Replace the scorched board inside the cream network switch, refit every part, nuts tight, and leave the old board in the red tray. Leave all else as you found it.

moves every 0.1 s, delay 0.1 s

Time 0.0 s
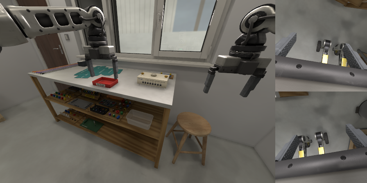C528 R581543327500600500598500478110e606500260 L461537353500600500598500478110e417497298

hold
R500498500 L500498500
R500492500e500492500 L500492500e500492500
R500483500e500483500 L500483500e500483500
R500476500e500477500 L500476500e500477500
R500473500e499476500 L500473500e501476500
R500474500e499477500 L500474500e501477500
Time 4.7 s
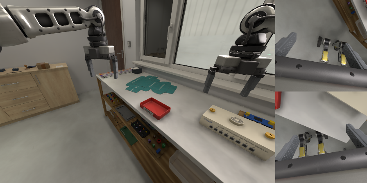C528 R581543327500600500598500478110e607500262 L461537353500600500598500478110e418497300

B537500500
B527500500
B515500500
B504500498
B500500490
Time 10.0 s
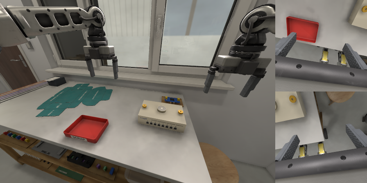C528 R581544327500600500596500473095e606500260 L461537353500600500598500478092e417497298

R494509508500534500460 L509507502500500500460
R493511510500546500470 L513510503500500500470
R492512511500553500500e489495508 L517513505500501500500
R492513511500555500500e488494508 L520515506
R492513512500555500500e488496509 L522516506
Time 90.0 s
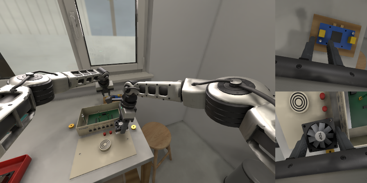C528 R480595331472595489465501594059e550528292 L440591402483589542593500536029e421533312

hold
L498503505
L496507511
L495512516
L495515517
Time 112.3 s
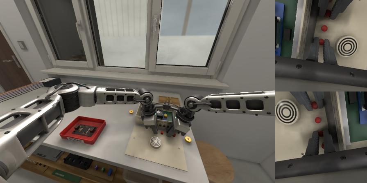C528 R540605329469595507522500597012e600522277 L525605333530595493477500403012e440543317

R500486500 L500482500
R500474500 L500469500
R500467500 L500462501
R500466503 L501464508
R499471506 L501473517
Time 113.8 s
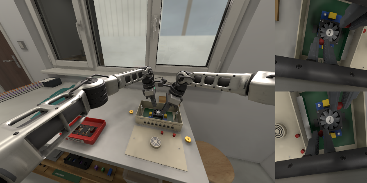C528 R537589353469595507522500597012e585523286 L527589368530595493477500403012e465537316

R500501500
L500501500
hold
hold
R500504500 L500503500
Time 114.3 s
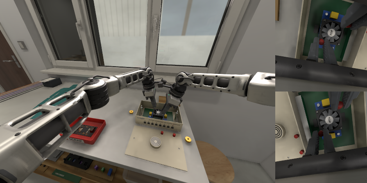C528 R537590353469595507522500597012e585523286 L527590368530595493477500403012e465538316

R500508500 L500507500
R500509500 L500509501
R500508500 L500508501
R500507500 L500507500
R500507500 L500507500
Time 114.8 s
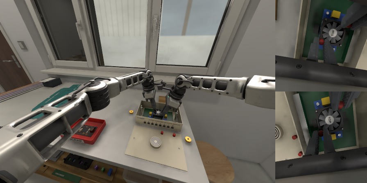C528 R537594353469595507522500597012e585525287 L527593368530595493477500403012e466539316

hold
L500502500
hold
hold
L500500500
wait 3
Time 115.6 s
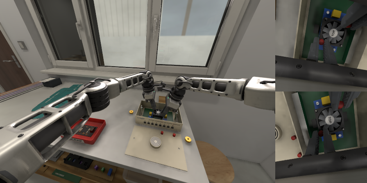C528 R537594353469595507522500597012e585526286 L527594368530595493477500403012e466540316

R501501500500500500510 L500500500500500500510
R501501500500500500508 L500500500500500500508
hold
hold
hold
R499495500 L500496500
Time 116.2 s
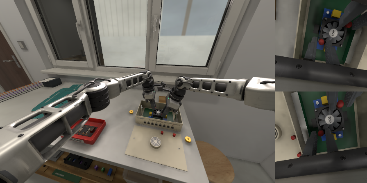C528 R537595353469595507522500597020e585526286 L527594368530595493477500403020e466540316

R499490500 L501491500
R499491500 L501491500
R499495500 L500495500
hold
hold
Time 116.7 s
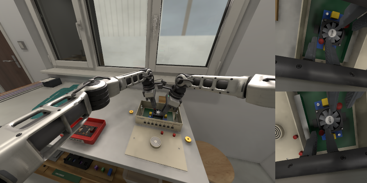C528 R536591353469595507522500597020e585524286 L527591368530595493477500403020e466538316

R500500500500500500480 L500500499500500500480
hold
L500500500
hold
hold
R500503500 L500504500
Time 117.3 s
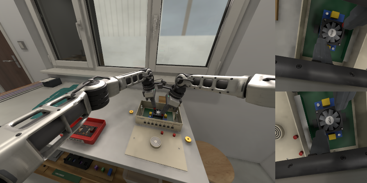C528 R536591353469595507522500597000e585524286 L527591368530595493477500403000e465538316

R500508500 L500508500
R500511500 L500511500
R500515500 L500514500
R500516500 L501515500
L501515500
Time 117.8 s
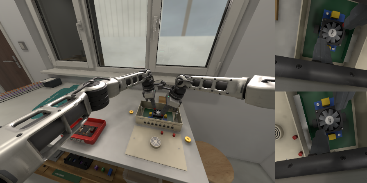C528 R537592354469595508523499597000e585525287 L527592369531595494478502403000e465539317

hold
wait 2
R499517500
R499518500
R499519500
hold
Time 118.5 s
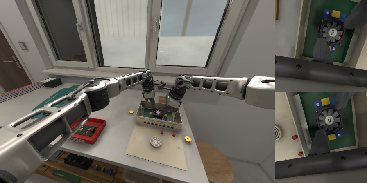C528 R537592354469595509523499597000e585525287 L527592370531595494478502403000e466539317

hold
R500521500
R499522500
hold
R499523500
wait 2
R499525500 L502514499498501501500
R499526500
L502514500
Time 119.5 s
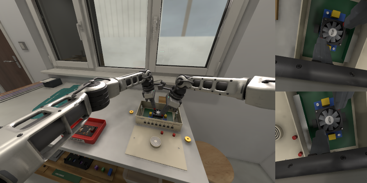C528 R537592355469595509523498597000e585526288 L527592370531595494477502403000e466539317

hold
hold
R499529500
R499530500
hold
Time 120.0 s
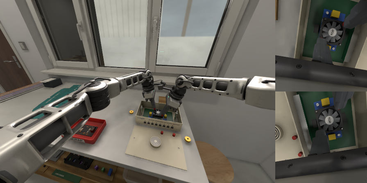C528 R537592355468594509523498597000e585526288 L527592370531595494477502403000e466540317

hold
R499522500497500499520 L502509500498500501520
R499514500 L502505500
R499510500
R498497501 L500500501
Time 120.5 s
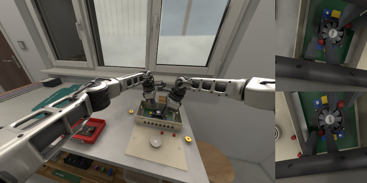C528 R536595353469595506523501597020e584526286 L527593368530595492477499403020e466539315

R499496500 L500501499
R501501501 L500504500
hold
hold
R500501500500500500480 L500501500500500500480
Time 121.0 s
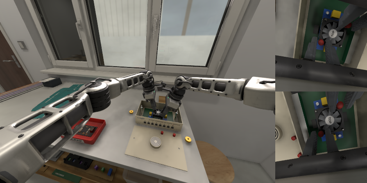C528 R536594353469595507523501597020e585526287 L527594368530595493477500403020e467540315

hold
L500501500
hold
hold
hold
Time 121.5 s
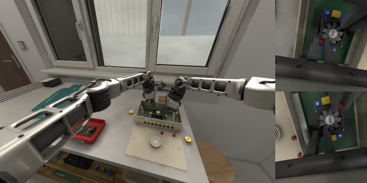C528 R536594353469595506523501597012e585526287 L527594368530595493477500403012e467540315

hold
R500499500 L500499500
R500498500 L500498500
L500497500
hold
hold
L500499500
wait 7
R500498500501500500511 L500500500500500500511
hold
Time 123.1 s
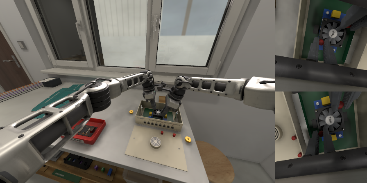C528 R536594353469595507523500597014e585526286 L527594368530595492477499403014e467540315

hold
hold
R500500500 L500499500
R500494499 L500491499
R501488498 L500483497501500499500
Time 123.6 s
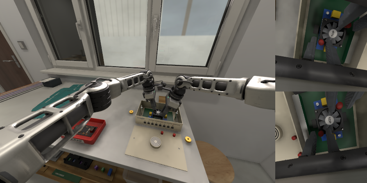C528 R536592353469595507523500597023e585525286 L527593368530595492477499403023e467539315

R503485492 L501483488
R506486485 L502487477500500500500
R510491475 L505493464
R514497467 L506498455
R516500463 L506500450
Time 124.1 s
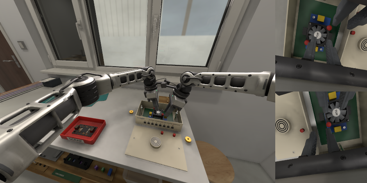C528 R541587343469595508523500597023e595518280 L529587354530595493477500403023e453536317

R516501462 L506500450
R513504466 L507501453
R510509474 L506506461
R507518484 L503516473
R504525492 L502525485
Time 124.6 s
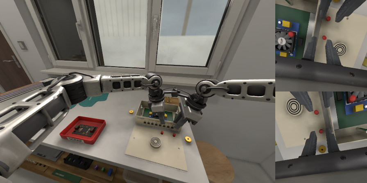C528 R547591328469595508523500597023e606516270 L533590333530595493477501403023e446535318

R501523498 L501526493
R500517500 L501520498
R500508500 L500511500
hold
hold
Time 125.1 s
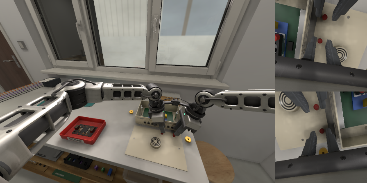C528 R547598327469595507523500597023e606520271 L533598331530595493477500403023e446540318

R500501500 L500501500
R499506501 L499505501500499500500
R499511501500499499500 L498511501
R499514501 L498514501
R500514501 L499514500
R500511500 L500511500
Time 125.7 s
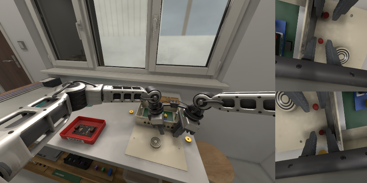C528 R547603328470595507522500598023e605522273 L532603331530595493478500402023e446542317

R500505500
L500501500
L500500500
R500500500500500500477 L500500500500500500477
hold
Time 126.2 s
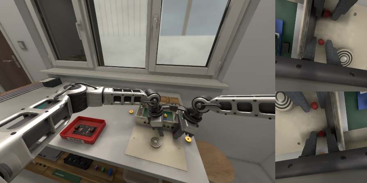C528 R547605328470595507522500598020e605523273 L532605331530595493478500403023e446543317

L500500500
hold
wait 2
R500492500 L500495500
R500482500 L500489500
R500468500 L500478500
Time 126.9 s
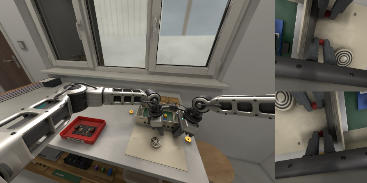C528 R547603328470595507522500598012e606521272 L532604331530595493478500403012e446542317

R500458501 L500470500
R499458505 L500468501
R498467510 L499471503
R495481523 L497477509
R493492535 L495484517
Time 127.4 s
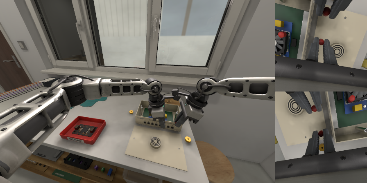C528 R547584331470595507522500598012e603515272 L532589332530595493478500403012e445535318

R491499544 L492492526
R491500548 L491498532
R491501549 L490500533
R492501547 L490501533
R493503539 L491501529
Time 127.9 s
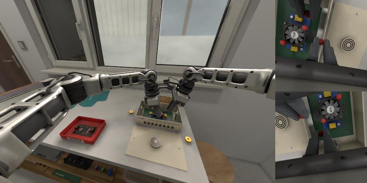C528 R542583355470595506522500598012e583523286 L527586347530595493478500403012e447535318

R494506530 L493502524
R497511518 L496505516
R499516508 L498509509
R501514502 L500509503
R500507501 L500505501
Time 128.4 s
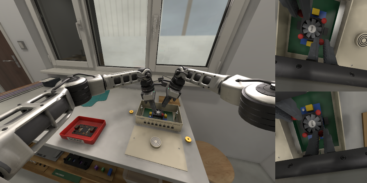C528 R539589365470595507522500598012e571531291 L524589356530595493478500403012e449537318

L500502500
R500501500
hold
hold
R500503499 L499503500
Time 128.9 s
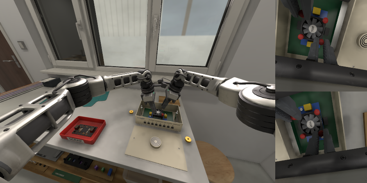C528 R539590366470595507522500598012e571531291 L525590356530595493478500403012e449537318

R500507499 L499507500
R501509500 L499509500
R501508500 L500509500
R500507500 L500508500
R500506500 L500506500
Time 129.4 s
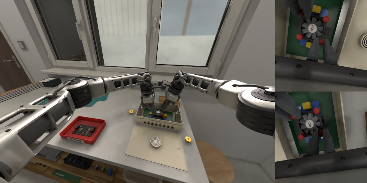C528 R539593365470595507522500598012e571533291 L524593356530595493478500403012e449539318

R500504500 L500504500
hold
hold
R500502500500500500510 L500501500500500501510
R500502500500500500508 L500501500500500501508
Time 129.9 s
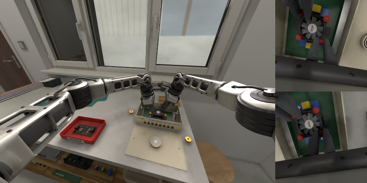C528 R540594365470595507522499598022e571534291 L524594356530595493478500403012e449540318

R500501500
hold
hold
L500500500
R500497500 L500497500
R500492500 L500492500
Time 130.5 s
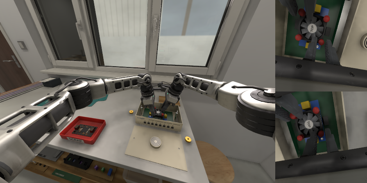C528 R539595365470595507522499598020e571534291 L524595356530595493478500403020e450539318

R500490500 L500489500
R500493500 L500493500
R500497500 L500497500
hold
hold
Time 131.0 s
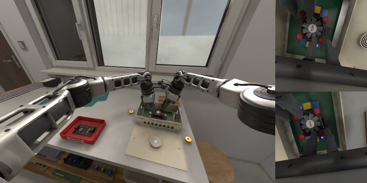C528 R539591365470595507522499598020e572532291 L524591356530595493478500403020e449538318

R500500501500500500480 L500500500500500500480
hold
R500500500
hold
R500501500 L500501500
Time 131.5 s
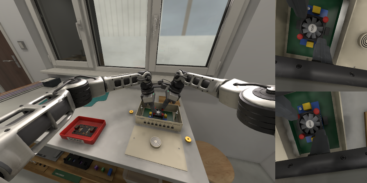C528 R540591365470595507522499598000e571532291 L524591356530595493478500403000e449538318

R500504500 L500504500
R500508500 L500508500
R500510500 L500510500
R500515500 L500514500
R500519500 L500518500
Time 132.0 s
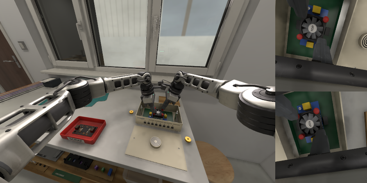C528 R540592366470595509522498598000e572533292 L524592357531595494478501402000e449539318

R499521500 L500521500
R499522500 L501521500498500501500
hold
hold
hold
R500514500497499499520 L500514500498500502520
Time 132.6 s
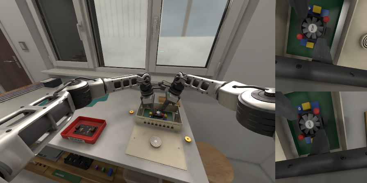C528 R540593367469595509522498597000e572534293 L525593358532595495478502402000e449540319

R500508500 L501508500
R498504500 L501507500
hold
hold
R500502500 L499501501
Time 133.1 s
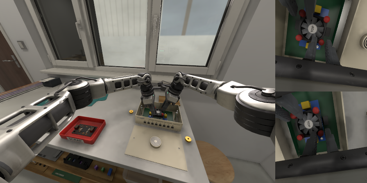C528 R539594365470595507521500598020e571534292 L524594356530595493478500402020e450539318

R500502500500500500480 L499502500500500500480
R500501500
hold
hold
R500499500 L500500500
R500498500 L500498500
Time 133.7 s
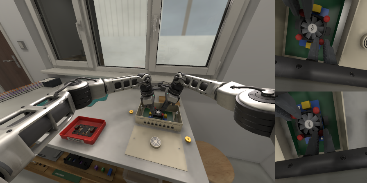C528 R539594365470595506521500598012e571534291 L524594356530595493478500402012e449540318

R500497500 L500497500
hold
hold
R500499499 L500499499
hold
hold
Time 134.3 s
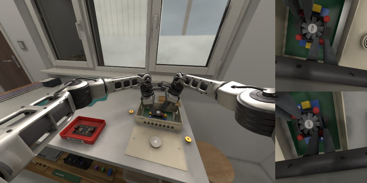C528 R540594365470595507521500598012e571534291 L524594356530595493478500402012e449539317

hold
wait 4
R500500500500500500511 L500500500500500500511
hold
R500500499
hold
